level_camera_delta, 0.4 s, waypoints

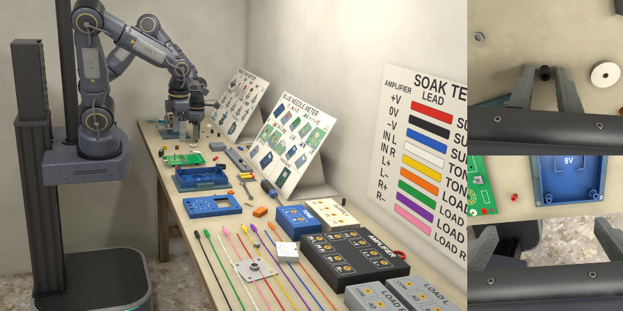R -169 478 1553, 0 100 0, 29 0 -96, 110. L -140 624 1982, 0 100 0, -15 0 -99, 24. Base. Camera 646, 1 34 94, 100 -3 0

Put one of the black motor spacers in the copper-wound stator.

R500500500 L500500500501500500476 B500500500
